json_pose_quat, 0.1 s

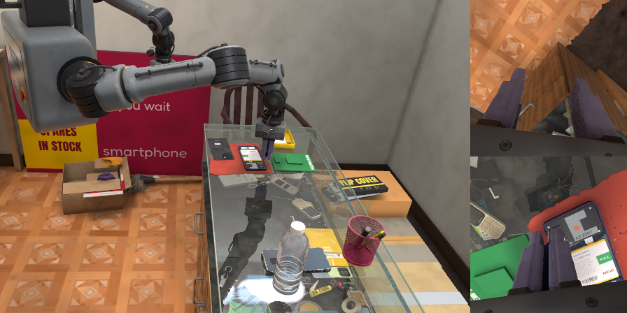R 581 -314 1024, 0 0 -100, -76 65 0, 9. L 474 253 1061, 0 -1 -100, 100 0 0, 50. Base. Camera -258 -1244 1723, 52 69 -50, 82 -56 9
{"right": {"position": [0.581, -0.314, 1.024], "rotation": [0.002, 0.419, -0.908, -0.001], "gripper": 0.009}, "left": {"position": [0.474, 0.253, 1.061], "rotation": [0.002, 0.706, 0.708, -0.002], "gripper": 0.050}, "base": [0.000, 0.000, 0.000]}

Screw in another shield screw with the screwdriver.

{"right": {"position": [0.582, -0.314, 1.024], "rotation": [0.001, 0.634, -0.773, 0.000], "gripper": 0.000}}
